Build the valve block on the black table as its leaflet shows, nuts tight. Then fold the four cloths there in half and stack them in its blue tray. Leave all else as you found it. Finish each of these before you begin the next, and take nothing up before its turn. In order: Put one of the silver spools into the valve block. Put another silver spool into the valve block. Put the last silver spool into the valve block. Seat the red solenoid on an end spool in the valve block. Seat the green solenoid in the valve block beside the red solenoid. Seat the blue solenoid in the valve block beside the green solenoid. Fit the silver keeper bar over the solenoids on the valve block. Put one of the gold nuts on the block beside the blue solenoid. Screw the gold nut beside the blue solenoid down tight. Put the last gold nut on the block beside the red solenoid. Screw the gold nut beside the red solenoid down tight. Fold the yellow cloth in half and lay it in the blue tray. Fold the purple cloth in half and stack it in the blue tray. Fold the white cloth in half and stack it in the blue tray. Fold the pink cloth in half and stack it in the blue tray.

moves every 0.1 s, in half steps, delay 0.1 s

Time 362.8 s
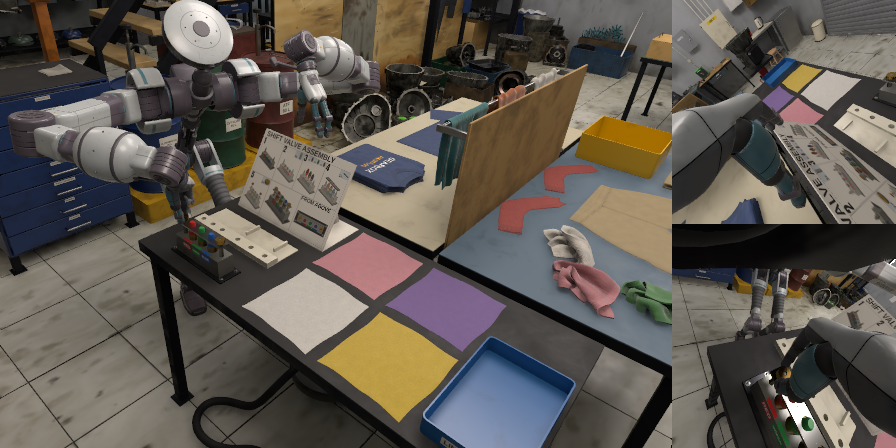C533 R391703572500600500504500600007t522540652i523582654m509553582e291646579 L483650636500600500445500584119t522514652i530370654m506370654e532640746

R502500501500518500500i502485496m500501498
R502500501500524500500m500501498e479494507
R502500499500524500500t502518494i502483495m500502498
R502500499498526499500t503521493i503480494
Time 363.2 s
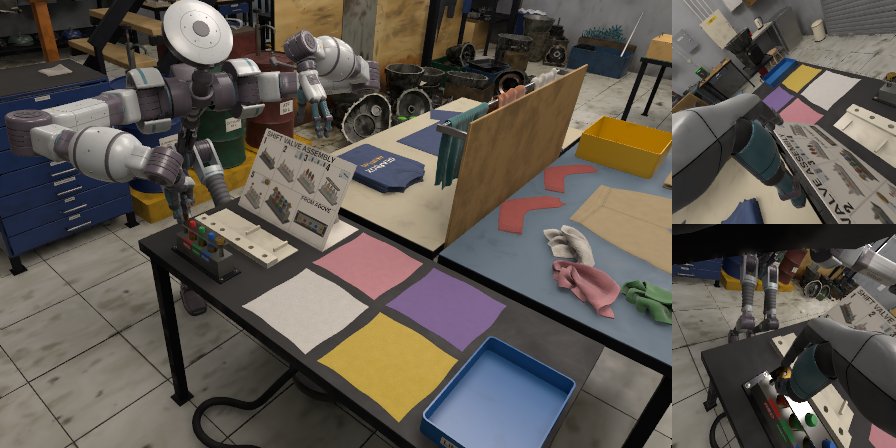C533 R391703572499600500516500599008t520540653i523582654m509555579e288645579 L483650636500600500445500584119t522514652i530370654m506370654e532640746

R502500499498526499500t505524492i504477493
R502500499501526498500t505527491i504475492
R503500497501526498500
R503500497501526498500t507526490
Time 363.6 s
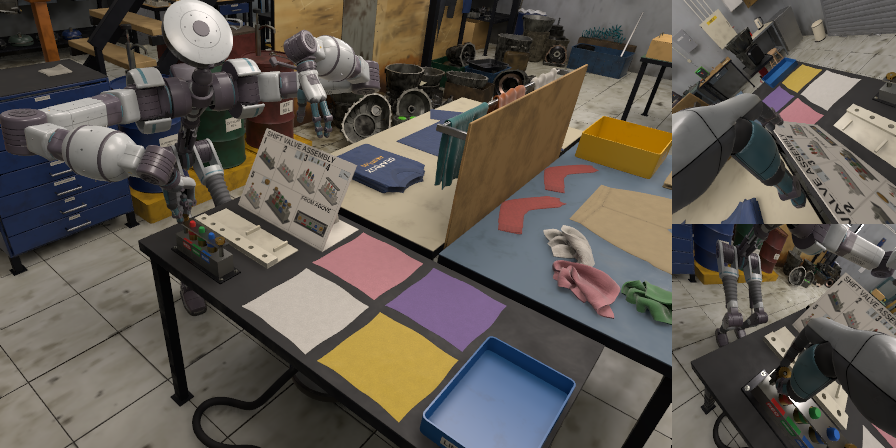C533 R391703572499600500533500594007t519541652i525581654m509556578e284646581 L483650636500600500445500584119t521514652i530370654m506370654e532640746

R503500497498526499500i503475491
R502500499498526499500e477494508
R501500498498526499500t507523492i502477493
R501500498501526498500t507526491i502475492
